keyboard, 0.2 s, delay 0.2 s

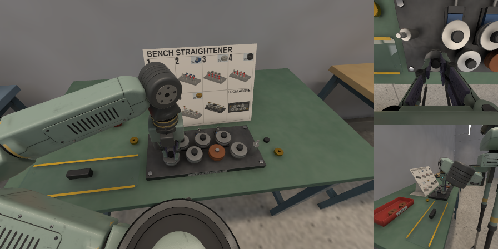R -51 420 255, 1 100 0, 99 0 12, 19. Base. Head -7 49. Camera 497, 0 75 66, 100 0 0

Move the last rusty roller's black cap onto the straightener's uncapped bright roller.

> r1 z15
